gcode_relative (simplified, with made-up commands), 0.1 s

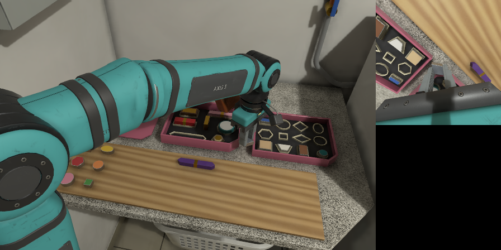R 521 -362 77, -1 1 -100, -78 62 1, 23. Camera -86 -274 678, 73 10 -68, 11 -99 -2

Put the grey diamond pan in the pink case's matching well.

G91 G1 X10.4 Y-22.3 Z0.6 A0.0 B0.0 C0.0 S14.9
